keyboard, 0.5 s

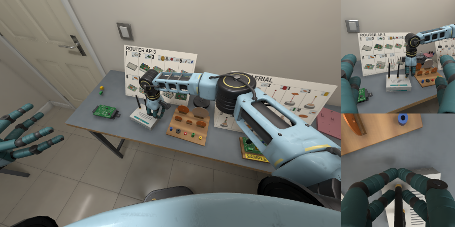R -68 542 381, 6 100 -5, -59 0 -81, 0, tips 19 -7 131, 19 6 131, -19 12 131, -19 -11 131. L -339 279 168, 59 7 80, 80 -7 -59, 112, tips 19 66 131, 19 -66 131, -19 -66 131, -19 66 131. Base. Camera 1460, 0 81 58, 100 0 0

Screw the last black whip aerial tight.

R> a7 s5 e26
